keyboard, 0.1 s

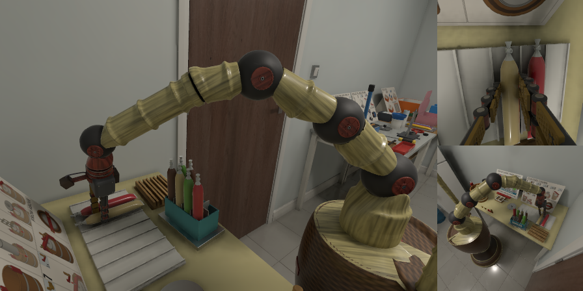R -329 500 628, -18 96 24, -62 -29 73, 29. Base. Camera 540, 3 37 93, 100 -7 0

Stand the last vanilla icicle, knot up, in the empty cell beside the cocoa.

> r13 x29
